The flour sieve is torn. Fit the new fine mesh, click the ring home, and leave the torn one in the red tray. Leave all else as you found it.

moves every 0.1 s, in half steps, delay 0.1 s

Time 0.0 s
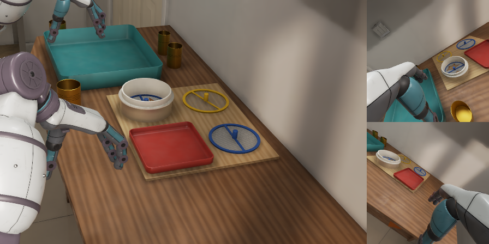C532 R460661466500600500590500543119t521486652i530630654m506630655e429673360 L434652606500600500410500457119t521514652i530370654m506370654e343681633

hold
Lt500502500i500497499m500499500
Lt500510496i500488494m500493496
Lt499519490i500478486m500483489
Lt501524485i500475480m500480486
Lt499520484i500482484m500481485
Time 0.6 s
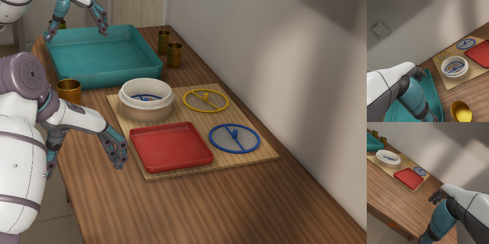C532 R460661466500600500590500543119t521486652i530630654m506630655e429673360 L434652606500600500410500457119t521528645i530355646m506358647e343681633

Lt501512488i500492491m500490490
Lt499506493i500496495m500491491
Lt499502497
Lt500500499i500501500m500499500
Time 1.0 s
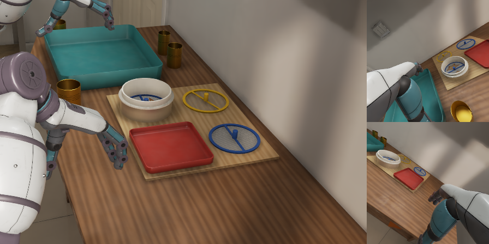C532 R460661466500600500590500543119t521486652i530630654m506630655e429673360 L434652606500600500410500457119t521544631i530341632m506342633e343681633

R499500513500498500500e505494504 L508502497500506500500t501495503i500504504m500503504e497494503
R501500530500492500500e514484512 L523504490500516500500t501497502i500502501m500501500e490482509
R503500557500488500500e526472526 L542508482500524500500t500489507i500507504m500504501e491470511
R505502582500486500500e542478551 L560512475498530499500t500499500i500499500m500501500e498462510
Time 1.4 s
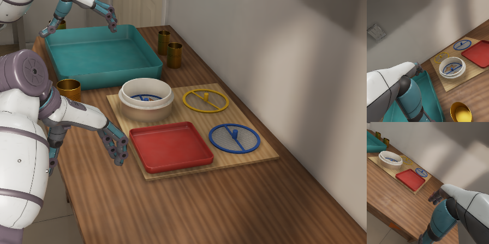C532 R460661470500600500589500546119t521486652i530630654m506630655e431672362 L437653605499600501407500463119t522541633i530344633m506343634e342679633

R506502597500486500500e552488575 L575514470499534497500t500494504i500503503m500503503e507460505
R506502606502484501500e550484579 L582516469499536497500t500503498i500497499m500499501e525478491
R506500608503484499500e547486582 L583520467497538497500t500499502i500502501e541500478
R505500606503482499500 L583524465497540497500t500503498i500499499m500499500
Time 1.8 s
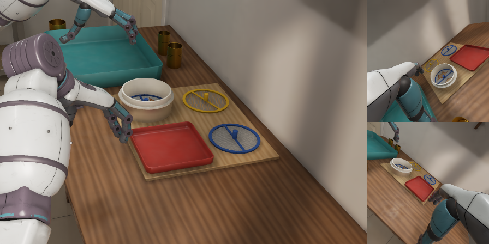C532 R461661490500600500583501555119t521486652i530630654m506630655e440668376 L453656599499600501401499487119t521537635i530345635m506344635e345671634

R504502607503482499500 L583530465500540496500
R506502608503482499500 L583534467500540496500
R504506607500482500500 L578540467500538496500i500499500
R505506606500482500500 L574546467500538496500
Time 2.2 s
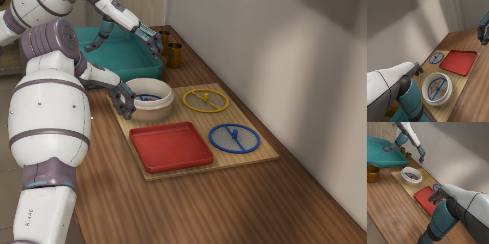C532 R462661513500600500576500566119t521486652i530630654m506630655e449667395 L470662592500600500401500516119t521539634i530345634m506344635e356673627

R504508607503482499500 L566552471499536497500e546530456
R505512606503482499500 L557556478499534497500
R506516602503484499500 L542552482499530497500
R506520597503486499500 L526538489499526497500
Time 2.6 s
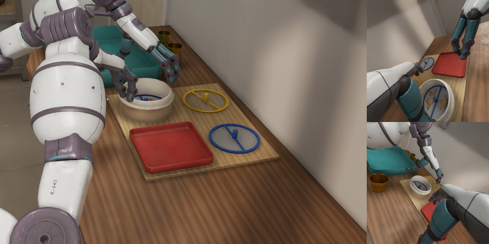C532 R463663535500600499566501575119t521486652i530630654m506630655e454668415 L483673587501600499409501541119t521539634i530344635m506344635e366678618

R502520581503486499500 L511520494499518497500
R501518556503488499500 L503508497
R502512531503492499500 L501502498501502498500
hold
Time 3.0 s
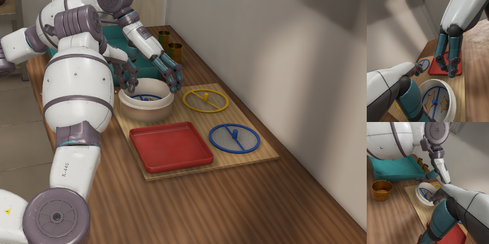C532 R463667550500600499559501581119t521486652i530630654m506630655e455669429 L485677586502600498414502551119t521539634i530344635m506344635e368680616

hold
hold
hold
R511506515 L500510504t500499501i500502502m500502502
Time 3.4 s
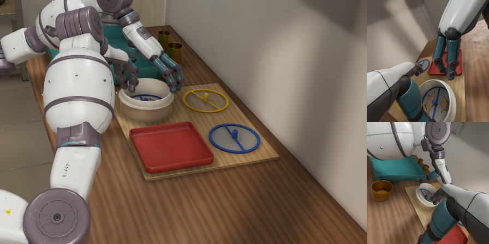C532 R463667551500600500559500581119t521486652i530630654m506630655e455669429 L485677586502600499414503551119t521539634i530344635m506344635e368680616

R525512534 L501520507t500496506i500506505m500506505
R541524558 L503526510t500492508i500509508m500509508
R551536571 L501524507t500490508i500510509m500510509
R550552568e494522552 L501520503t500491506i500511508m500510508
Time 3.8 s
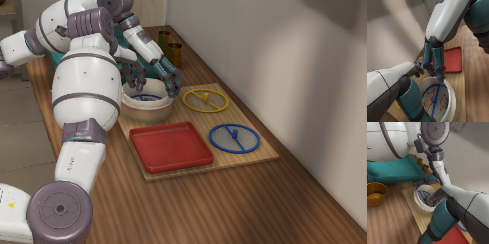C532 R469671560499600500558500581119t521486652i530630654m506630655e455670435 L485681587502600499414502551119t521533640i530351641m506351642e367682616

R540564555e492532540 L500518500i500511507m500511507
R527560535 Lt500496502i500501500m500511507
R517548518 Lt500497501m500511506
R507534505m500502499 Lt500496502m500500499
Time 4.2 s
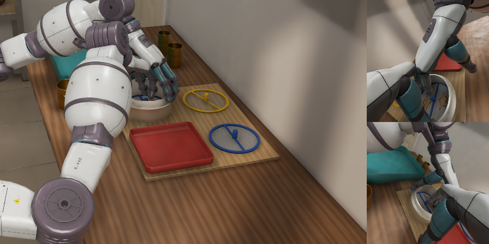C532 R477683570500600500559500581119t521486652i530630654m506630655e453675443 L486684587501600497414502550119t521524646i530359647m506363652e367684616

R500528500 Li500500501m500502500
R500526500 Lt500492502i500509504m501506501
R500530500 Lt501480505i500517506m501513503
Rm500499500 Lt502471506i499522506m501517503
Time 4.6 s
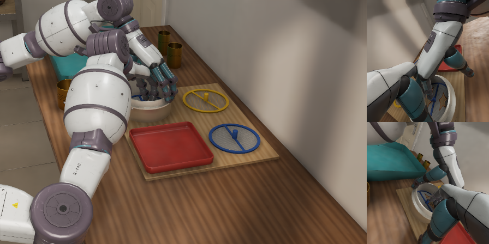C532 R477686570501600502559498581119t521486652i529631653m506631654e453677442 L485684587502600499414503551119t521521647i530362648m505364652e366684616

R502526501 L502502501
Ri501498501 Lt502468506i499521506m501519503
Ri502498501
Ri502498501 Lt501469505
hold
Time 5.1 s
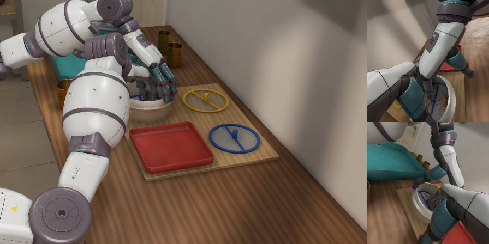C532 R477687570502600504559495581119t521486652i529631653m506630654e453679441 L485683587503600499414503551119t521519648i530364649m505365653e366684616

Ri502497501
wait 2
Ri502497501
hold
L504498500
Ri503496502 L504492500
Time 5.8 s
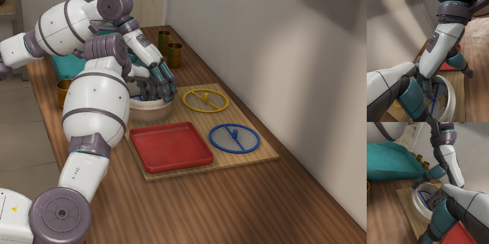C532 R477687570502600504559495581119t521486652i529631653m506630654e453679441 L485683587502600499414502551119t521518649i530362649m505364653e366684616

L503486499t500472504i499523506m501522503
L503478497
L504482500
R501520503 L504484500
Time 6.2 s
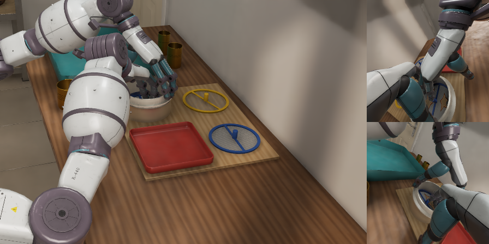C532 R477687570502600504559495581119t521486652i530631653m506630654e453679440 L485680587502600499414502551119t523518649i530362649m505364653e367682616

R500498500i502495502 L504478500t497472504
R499470497 L502472501
R492432493i501496501 L502466501
R486400481i499500500e508446512 L500464500
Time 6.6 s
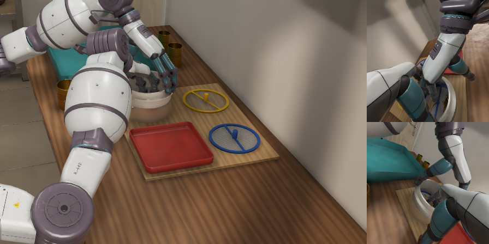C532 R477683570501600502559498581119t521486652i532626655m506630654e453677442 L486676587502600499414502551119t523518649i530362649m505364653e368680616

R475396466i498504499e508450497 L498466499
R467412454i498506498e507458483 L498476499t496473503i500524506m502522502
R468440452e506472474 L500492500
R473466459i500503499e504486474 L502498501
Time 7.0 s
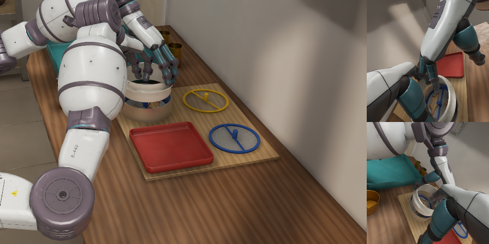C532 R471663562500600501559499581119t521486652i530627654m506630654e455667441 L485670587502600499414503551119t522518649i530362649m505364653e370676615

R484488476e502494486
Re500498496
R498500499
hold
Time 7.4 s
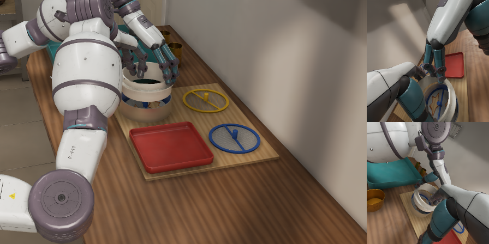C532 R468660558500600500559500581119t521486652i530629654m506630654e455665437 L486670587502600499414503551119t522517649i531362649m506364653e370676615

hold
hold
Rt500503501i500496501m500495501 L492492514
Rt500506502i500493501m500492501 L485484531
Rt500509501i500491500m500489500 L474476554
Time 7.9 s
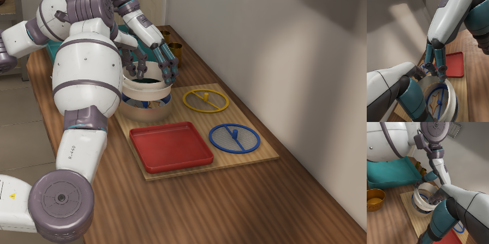C532 R468660558500600500559500581118t521488652i530625655m506627655e455665437 L485669589502600499414502551119t522517649i531362649m506364653e370676616

R500502504t500511501i500494499m500489500 L466474568t496475503i498525506m501523503
R508506516t500511500m500489500 L461476581
R517510533501500498500t500510500i500496499m500490500 L459480585e462482534
R528516553t500510500i500493500m500490500 L458488589
